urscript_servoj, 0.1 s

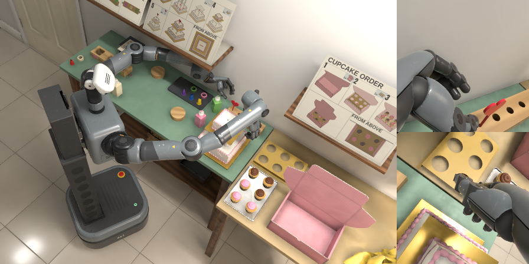R joints 88 54 -58 42 -105 104 -111, 678 -288 197, -19 43 -88, 38 -80 -47, 0, tips 67 95 79, 27 81 105, 6 85 111, -16 79 105. L joints 82 43 -75 62 -96 30 -108, 762 -25 123, 18 -72 -67, -97 -25 1, 34, tips 17 -21 124, 26 -72 125, 6 -72 125, -13 -40 67. Torso joints 508. Base. Camera -156 -1057 1632, 35 47 -81, 88 -47 10
servoj([1.5397, 0.9435, -1.0083, 0.7280, -1.8402, 1.8225, -1.9445]) # right
rq_move(255) # right
set_thumb([0.067, 0.095, 0.079]) # right
set_index([0.027, 0.081, 0.105]) # right
set_middle([0.006, 0.085, 0.111]) # right
set_ring([-0.016, 0.079, 0.105]) # right
servoj([1.4365, 0.7430, -1.3130, 1.0782, -1.6819, 0.5237, -1.8842]) # left
rq_move(165) # left
set_thumb([0.017, -0.021, 0.124]) # left
set_index([0.026, -0.072, 0.125]) # left
set_middle([0.006, -0.072, 0.125]) # left
set_ring([-0.013, -0.040, 0.067]) # left
set_torso([0.508])
set_base([0.000, 0.000, 0.0000])

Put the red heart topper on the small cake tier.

set_thumb([0.066, 0.095, 0.079]) # right
set_index([0.027, 0.080, 0.104]) # right
servoj([1.4441, 0.7377, -1.3246, 1.0732, -1.7120, 0.5176, -1.8418]) # left
rq_move(164) # left
set_index([0.026, -0.071, 0.125]) # left
set_ring([-0.013, -0.040, 0.066]) # left
